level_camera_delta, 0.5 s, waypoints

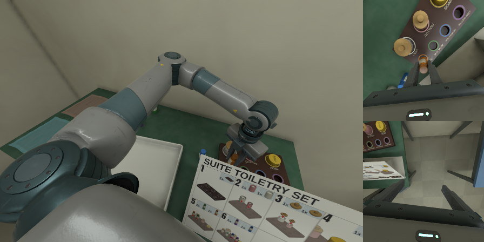R 570 227 -123, 0 100 0, 82 0 -57, 128. L 218 503 256, 0 100 0, 50 0 -87, 29. Base. Head 34 46. Camera 601, 0 72 70, 100 0 0

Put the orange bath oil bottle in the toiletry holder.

R500500500500500500500 L498527501500500500495 B500500500 E499500
